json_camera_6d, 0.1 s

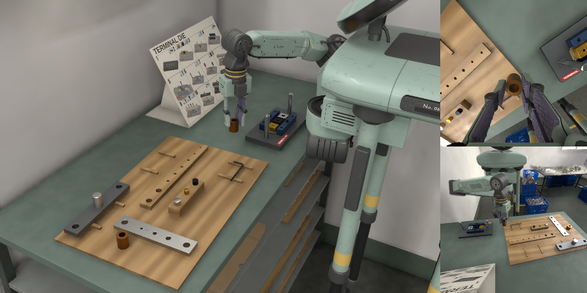R 42 -83 1464, -2 84 54, 92 -20 34, 28. Base. Camera 1707, 1 -84 -54
{"arm": {"position": [0.042, -0.083, 1.464], "rotation": [-0.393, -0.504, 0.769, 0.920, -0.200, 0.339], "gripper": 0.028}, "base": [0.000, 0.000, 0.000]}

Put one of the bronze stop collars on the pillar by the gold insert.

{"arm": {"position": [0.084, -0.117, 1.478], "rotation": [-0.424, -0.494, 0.759, 0.905, -0.225, 0.360], "gripper": 0.016}, "base": [0.000, 0.000, 0.000]}
